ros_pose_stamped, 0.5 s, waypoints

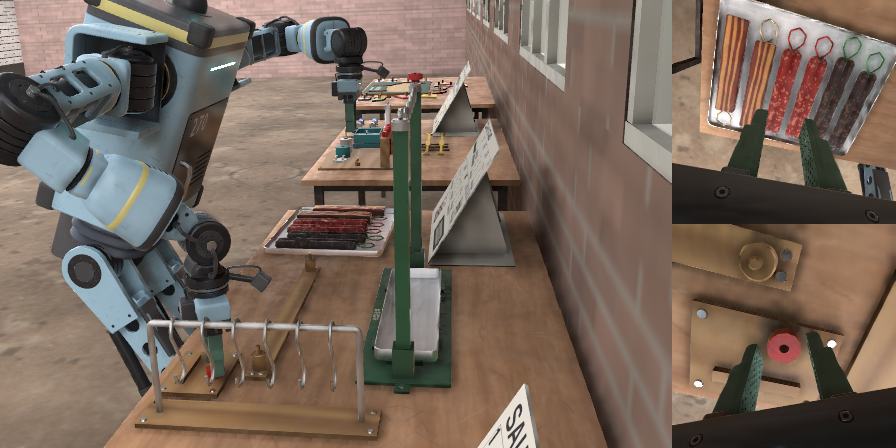R 248 -474 35, 0 1 -100, 45 -89 -1, 40. L 367 355 273, 0 1 -100, 0 -100 -1, 30. Base. Camera 617 -1490 576, -15 95 -29, 99 15 -4
right_pose: {position: {x: 0.2479, y: -0.4742, z: 0.0349}, orientation: {x: -0.972, y: -0.234, z: 0.000, w: 0.003}}
right_gripper: {position: 0.0399}
left_pose: {position: {x: 0.3674, y: 0.3549, z: 0.2734}, orientation: {x: -1.000, y: 0.002, z: 0.002, w: 0.005}}
left_gripper: {position: 0.0297}
base: {forward: 0.0000, left: 0.0000, turn_left: 0.000}

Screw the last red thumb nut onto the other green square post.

right_pose: {position: {x: 0.2475, y: -0.4748, z: 0.0233}, orientation: {x: -0.972, y: -0.234, z: 0.000, w: 0.003}}
left_pose: {position: {x: 0.3674, y: 0.3550, z: 0.2734}, orientation: {x: -1.000, y: 0.002, z: 0.002, w: 0.004}}
base: {forward: 0.0000, left: -0.0001, turn_left: 0.000}
